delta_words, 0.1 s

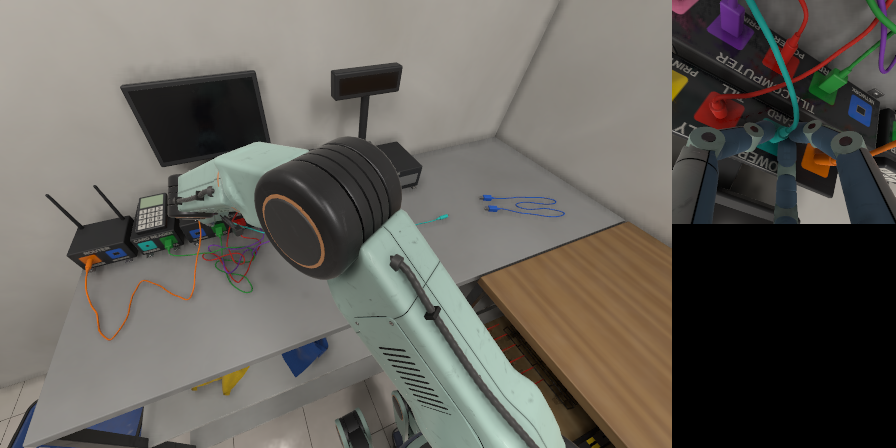R -322 491 521, -24 71 66, -94 1 -35, 10, tips 0 -18 144, 11 7 146, -6 7 144. Base. Head -21 47. Camera 603, 0 73 68, 100 0 0

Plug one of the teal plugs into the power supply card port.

R right 1 up 3 near 3 tipaway 0 close 3t500505499i500500500m500500500 B500500500
